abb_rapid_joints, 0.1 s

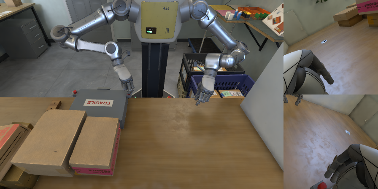R joints 39 69 -67 144 26 -62 59, 474 -175 124, 3 1 -100, 84 54 3, 20, tips 16 33 134, 25 69 135, 7 69 135, -11 43 71. L joints 13 54 -19 123 -141 62 -139, 527 213 94, 13 -23 -96, -98 12 -16, 16, tips 15 -28 134, 16 -73 136, 7 -47 80, -11 -43 72. Torso joints 697. Base. Camera 1099 -71 682, -72 -3 -69, -3 100 -1
T_ROB_R: MoveAbsJ [39.2,69.0,-67.1,143.7,25.8,-61.7,59.2], vmax, fine, tool0;
T_ROB_R: g_MoveTo 20.4;
T_ROB_R: Set_thumb [15.6,32.5,133.9];
T_ROB_R: Set_index [25.3,69.3,135.3];
T_ROB_R: Set_middle [7.1,69.1,135.3];
T_ROB_R: Set_ring [-11.1,43.4,71.2];
T_ROB_L: MoveAbsJ [13.4,53.6,-18.7,123.3,-140.6,62.0,-138.6], vmax, fine, tool0;
T_ROB_L: g_MoveTo 16.0;
T_ROB_L: Set_thumb [14.9,-28.0,133.9];
T_ROB_L: Set_index [16.5,-73.2,135.5];
T_ROB_L: Set_middle [6.8,-47.2,80.2];
T_ROB_L: Set_ring [-10.7,-43.2,71.5];
Set_torso [696.9];
Set_base [0.0,0.0,0.0];

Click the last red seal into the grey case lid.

T_ROB_R: MoveAbsJ [41.3,69.8,-67.3,143.4,30.0,-60.3,56.9], vmax, fine, tool0;
T_ROB_R: g_MoveTo 20.6;
T_ROB_R: Set_thumb [15.7,32.9,134.0];
T_ROB_R: Set_index [25.1,69.0,135.3];
T_ROB_R: Set_middle [7.1,68.5,135.3];
T_ROB_R: Set_ring [-11.1,43.4,71.4];
T_ROB_L: g_MoveTo 16.1;
T_ROB_L: Set_thumb [15.2,-28.4,134.0];
T_ROB_L: Set_index [16.1,-72.8,135.5];
T_ROB_L: Set_middle [6.8,-47.2,80.1];
T_ROB_L: Set_ring [-10.7,-43.0,70.8];
Set_base [0.0,0.1,0.0];
